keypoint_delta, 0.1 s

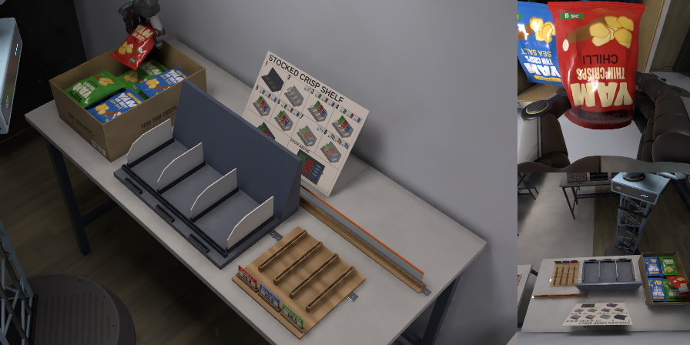R -378 1292 1909, 0 100 1, -70 -1 72, 75, tips 0 -52 176, 30 47 178, 0 46 178, -30 46 178. Base. Camera 1472, 0 72 70, 100 0 0

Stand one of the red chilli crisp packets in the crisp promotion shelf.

R500500500497500503503500497t500501500i500499500m500500500r500500500 B500500500
